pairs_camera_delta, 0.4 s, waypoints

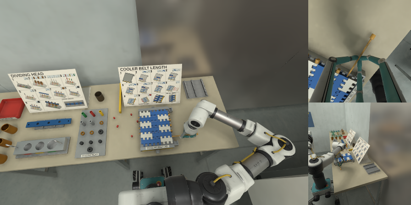R 201 219 981, -5 49 87, 9 87 -49, 2, tips 0 -11 199, 4 2 200, -5 3 200. Base. Head -6 60. Camera 993, -1 -50 -87

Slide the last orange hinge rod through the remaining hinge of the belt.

position x=-50 y=+4 z=-2 rotation rx=+0.0 ry=-0.1 rz=+0.1 grip=-2 thumb thumb_x=+0 thumb_y=+5 thumb_z=-2 index index_x=-7 index_y=-4 index_z=-3 middle middle_x=+6 middle_y=-3 middle_z=-2 | base forward=+0 left=+0 turn_left=+0.0
